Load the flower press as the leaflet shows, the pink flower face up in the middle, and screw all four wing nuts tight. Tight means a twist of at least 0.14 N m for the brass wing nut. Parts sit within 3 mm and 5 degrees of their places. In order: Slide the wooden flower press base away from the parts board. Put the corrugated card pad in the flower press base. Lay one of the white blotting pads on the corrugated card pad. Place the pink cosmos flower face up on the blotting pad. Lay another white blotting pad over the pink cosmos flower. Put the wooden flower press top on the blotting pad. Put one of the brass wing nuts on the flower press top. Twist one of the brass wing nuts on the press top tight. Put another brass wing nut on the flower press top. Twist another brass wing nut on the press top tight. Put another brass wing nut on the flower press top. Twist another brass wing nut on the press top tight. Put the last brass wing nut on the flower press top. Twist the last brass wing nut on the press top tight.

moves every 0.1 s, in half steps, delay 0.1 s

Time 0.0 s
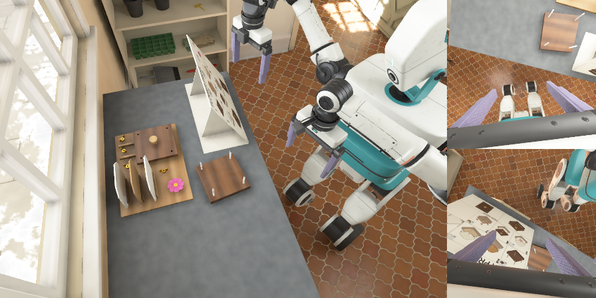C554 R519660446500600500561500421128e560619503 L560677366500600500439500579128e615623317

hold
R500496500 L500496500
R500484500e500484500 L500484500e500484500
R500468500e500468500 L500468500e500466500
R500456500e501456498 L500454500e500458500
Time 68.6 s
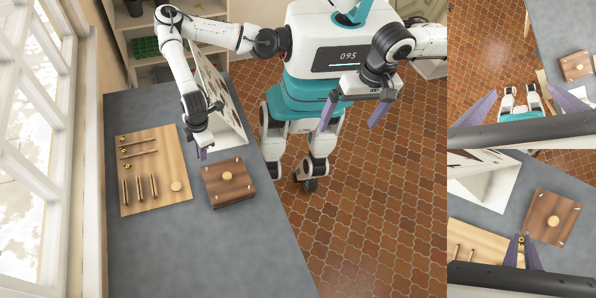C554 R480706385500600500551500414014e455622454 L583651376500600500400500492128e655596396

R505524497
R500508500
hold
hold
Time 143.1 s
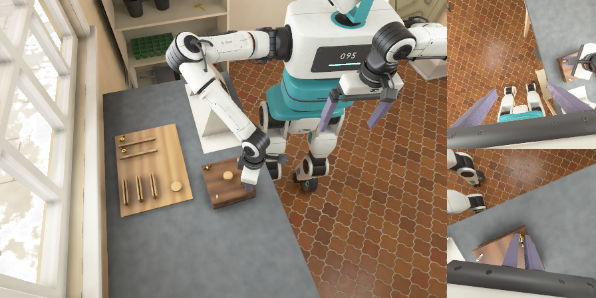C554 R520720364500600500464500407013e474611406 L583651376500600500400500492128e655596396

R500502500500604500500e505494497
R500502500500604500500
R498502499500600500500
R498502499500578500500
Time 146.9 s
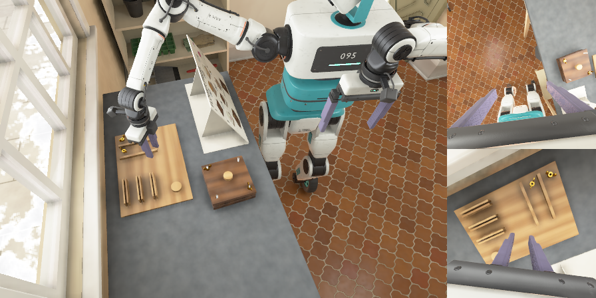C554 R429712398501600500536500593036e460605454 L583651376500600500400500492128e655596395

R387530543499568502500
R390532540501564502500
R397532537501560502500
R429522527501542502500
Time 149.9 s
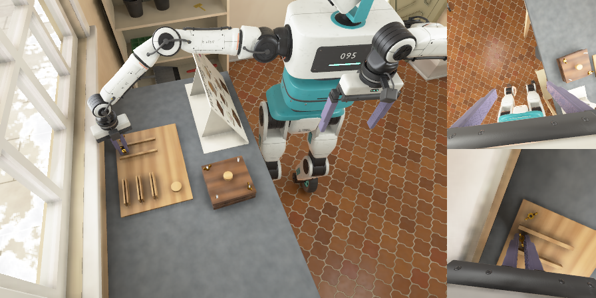C554 R396732410500600500586500550013e454630445 L583651376500600500400500492128e655596395

hold
R501464498500498500500
R505428497500494500500
R517408492500482500500e510438525
R534408482499464498500
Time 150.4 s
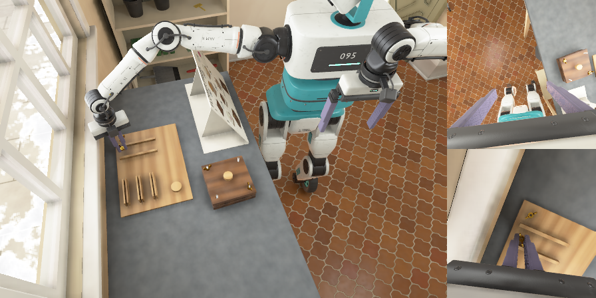C554 R397724410499600500585501552013e455624447 L583651376500600500400500492128e655596395

R546406473501448498500
R556406467501436498500
R561406464501432498500
R563408465501430498500
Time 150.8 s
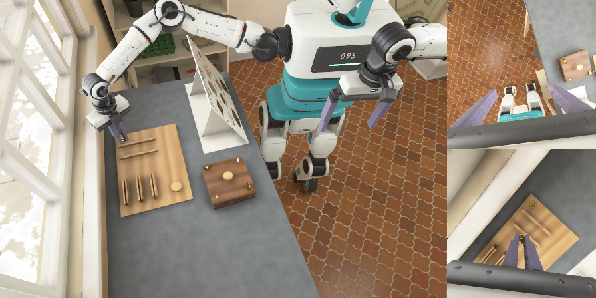C554 R406703405499600500561501579013e458610453 L583651376500600500400500492128e655596395

R566414461501426498500
R569424458501422498500
R574438455501416498500
R581450453501410498500
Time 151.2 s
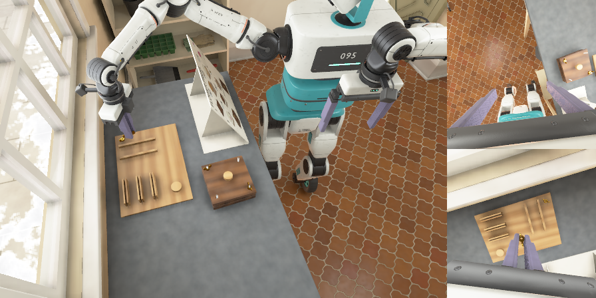C554 R420684396499600500509500600013e463601456 L583651376500600500400500492128e655596395

R585462450501404498500
R588470449499400498500
R590482447499400498500
R590492447501400498500
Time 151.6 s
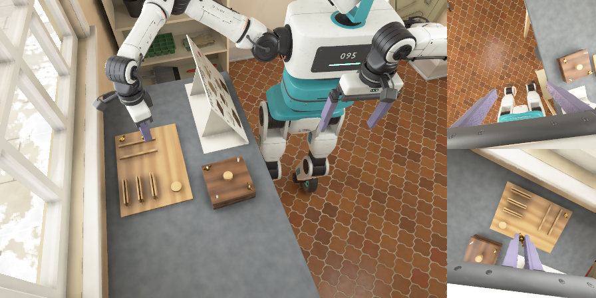C554 R439675386499600500440499580013e463599456 L583651376500600500400500492128e655596395

R588502449501398498500
R586510448501400498500
R584524450501404498500
R583538451499408498500
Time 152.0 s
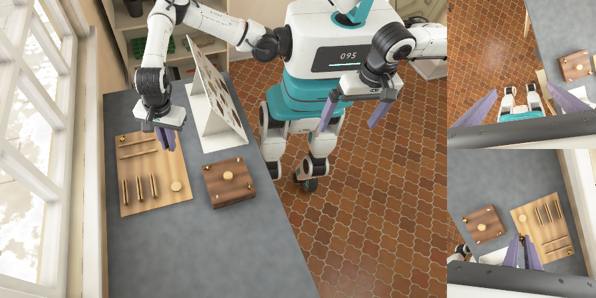C554 R458675374499600501401499516013e461604449 L583651376500600500400500492128e655596395

R578556454499412498500
R571570457499418498500
R569582456499422498500
R567586458498424499500
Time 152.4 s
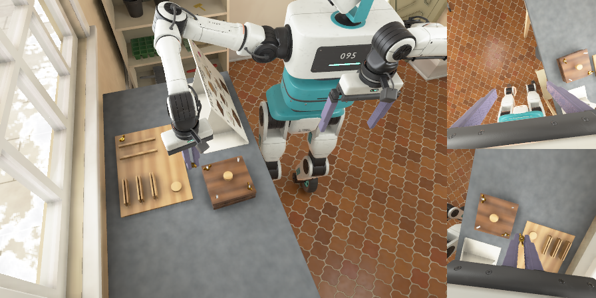C554 R475686364499600501413500451013e460609436 L583651376500600500400500492128e655596395

R562586462498428499500
R554582467497438497500
R535570478497462497500
R515554489499484498500
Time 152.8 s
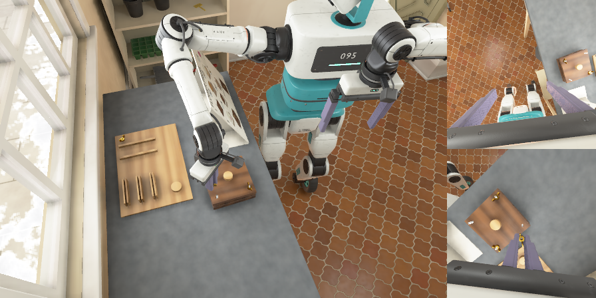C554 R489705356499600501451500413013e465609421 L583651376500600500400500492128e655596396

R505528495499494498500
R501508498
hold
hold
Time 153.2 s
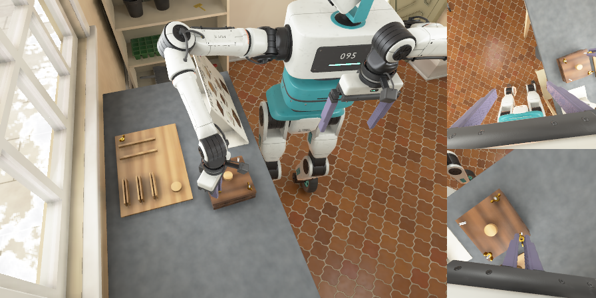C554 R491712355500600500458500409013e466611418 L583651376500600500400500492128e655596395

R500506500
R501512498
R501514498
R500512500
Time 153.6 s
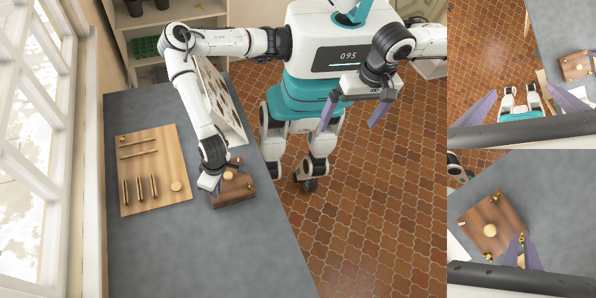C554 R491713355500600500458500409013e466611417 L583651376500600500400500492128e655596395

R500512500
R500514500
hold
hold
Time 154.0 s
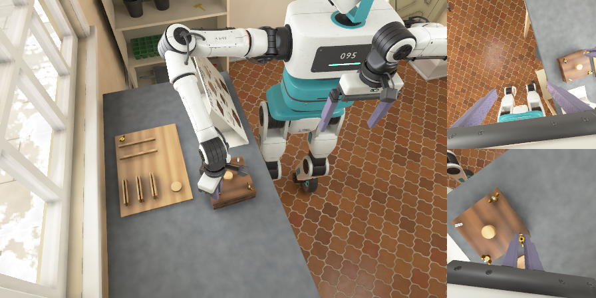C554 R491716355500600500458500409013e467612416 L583651376500600500400500492128e655596395

hold
R498508499
R498518499
R498518499
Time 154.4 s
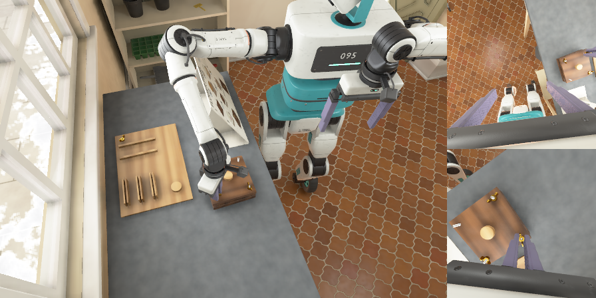C554 R491718355500600500458500409013e467612415 L583651376500600500400500492128e655596395

R498512499499508502500
R498504499499544502500
R499506502500584500500
R499506502500602500500
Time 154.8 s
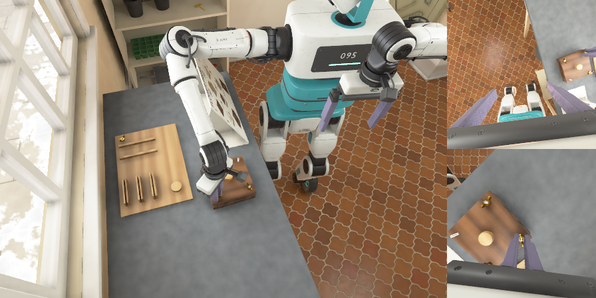C554 R491719355500600500438500421013e468612414 L583651376500600500400500492128e655596395

R499506502500606500500
R499506502500606500500
R500506500500608500500e513484491
R502506501500608500500
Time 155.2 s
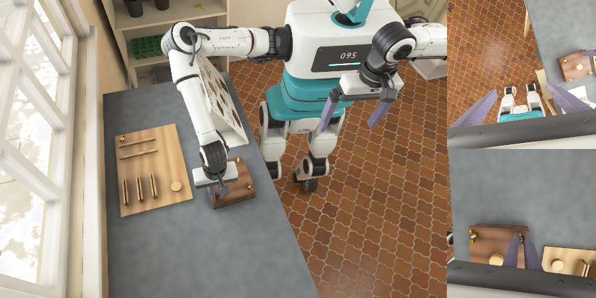C554 R491719355500600500401500488013e470608413 L583651376500600500400500492128e655596395

R502506501500606500500
R502506501500606500500
R502506501500606500500
R502506501500606500500
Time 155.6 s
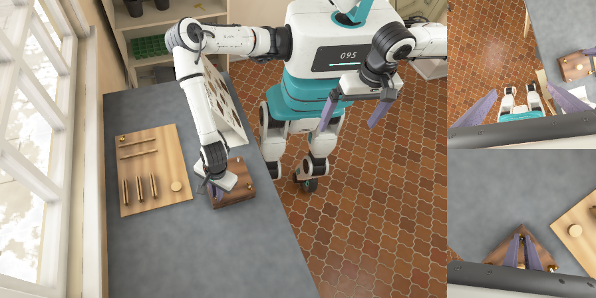C554 R492719355500600500422500563013e474604410 L583651376500600500400500492128e655596395

R502506501500608500500e524484486
R502506499500608500500e513494491
R502506499500606500500e506500493
R501506498500606500500e503500495
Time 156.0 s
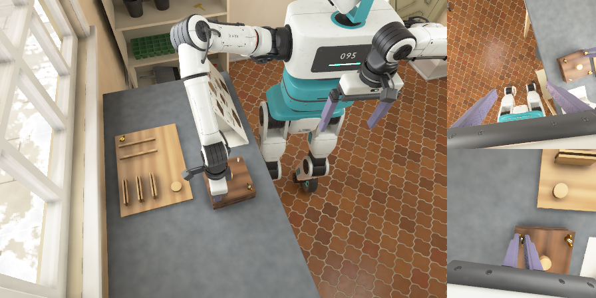C554 R492719355500600500491500600013e479600408 L583651376500600500400500492128e655596395

R501506498501606498500e501502496
R501506498501606498500
R501506498500600500500
R501506498500564500500e517490490
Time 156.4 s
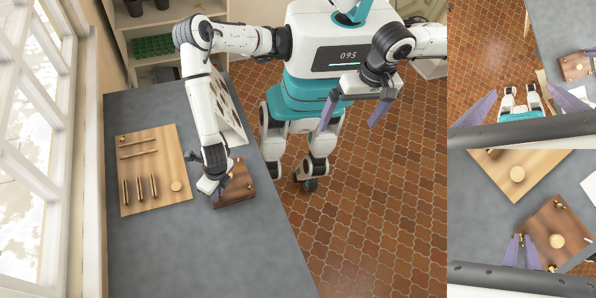C554 R492719355500600500564500577013e480599407 L583651376500600500400500492128e655596395

hold
hold
hold
R501506498500500500527
hold
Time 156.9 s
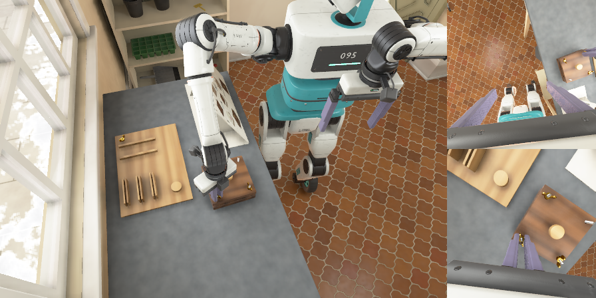C554 R492719355500600500577500564013e482598406 L583651376500600500400500492128e655596395

hold
hold
hold
hold
R502498501498494499500
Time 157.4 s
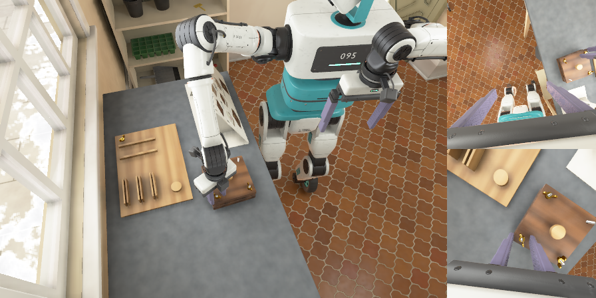C554 R492720354500600500577500564040e482598405 L583651376500600500400500492128e655596395

R499496502500454500500
R497496503500410500500
R498498501500390500500
R500500500500386500500
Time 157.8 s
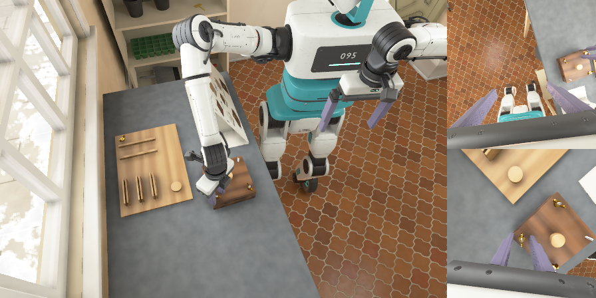C554 R491719355500600500550500586040e479600407 L583651376500600500400500492128e655596395

R500500500500386500500
R500500500500388500500
R500500500500388500500
R500500500500386500500e478528513
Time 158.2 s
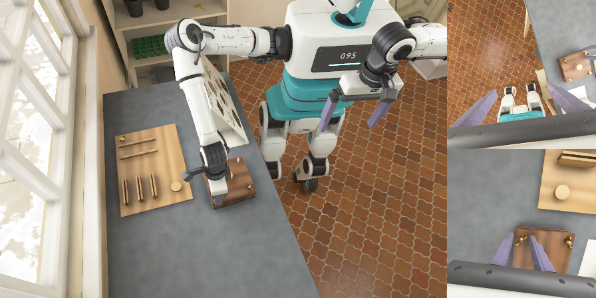C554 R491719355500600500467500595040e473605411 L583651376500600500400500492128e655596395

R500500500500386500500
R500502500500388500500
R500500500500388500500
R500500500500386500500
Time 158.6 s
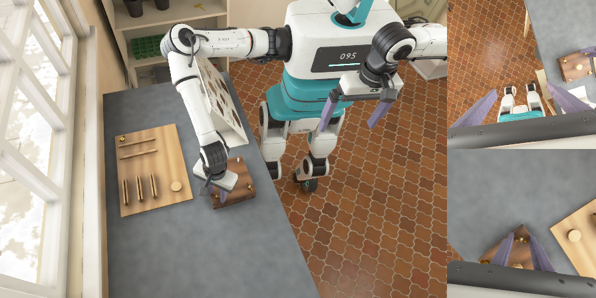C554 R491719355500600500407500537040e469610413 L583651376500600500400500492128e655596396

R500502500500386500500
R500500500500386500500
R502500501500388500500
R500500500500388500500
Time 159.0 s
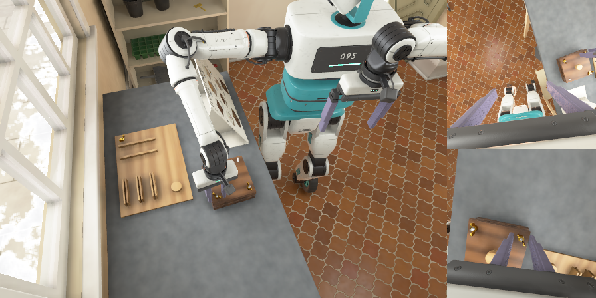C554 R491719355500600500412500453040e467613415 L583651376500600500400500492128e655596396

R500500500500386500500e490518506
R500500500502386501500
R500500500502386501500
R500500500500386500500
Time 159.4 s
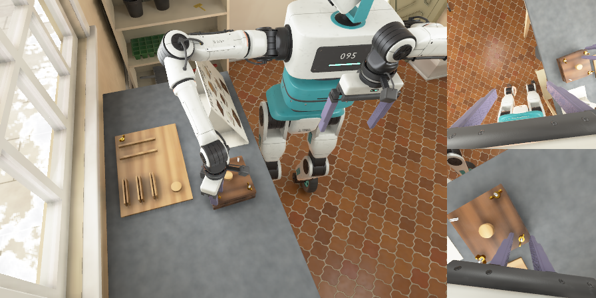C554 R491719355500600500477500403040e465616416 L583651376500600500400500492128e655596396

R500500500500388500500
R500500500500388500500
R500500500500386500500e496514501
R500500500502386501500
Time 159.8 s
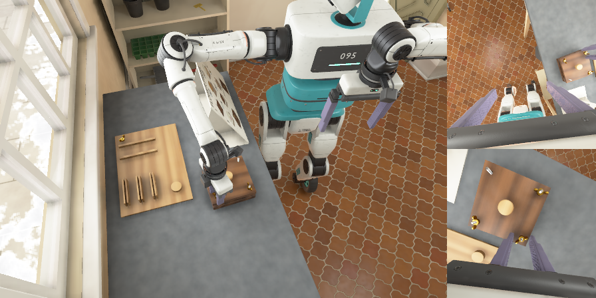C554 R491719355500600499559500419040e464618416 L583651376500600500400500492128e655596395

R499502502502386501500
R500500500500394500500
R500500500500434500500
R501500498500478500460
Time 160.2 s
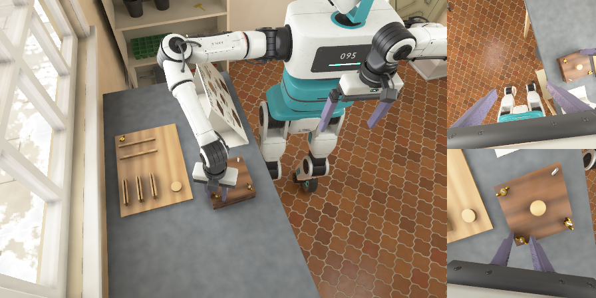C554 R491719355500600500600500490040e464620417 L583651376500600500400500492128e655596395

hold
R500500500
R500500500500500500500
hold
